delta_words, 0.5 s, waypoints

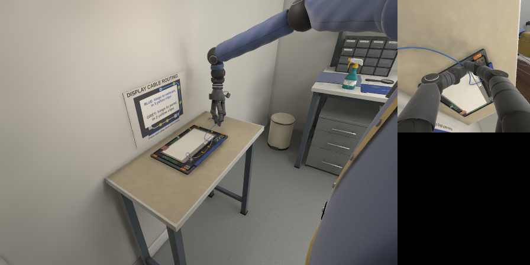R 75 570 1051, -6 95 -31, 40 -26 -88, 17, tips 0 -5 175, 15 8 176, -15 61 178. Base. Camera 1468, -3 52 85, 100 5 0

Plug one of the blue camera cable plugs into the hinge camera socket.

R left 2 up 21 near 3 tipaway 1 ccw 2 close 2t500501499i500499499m500500500 B500500500
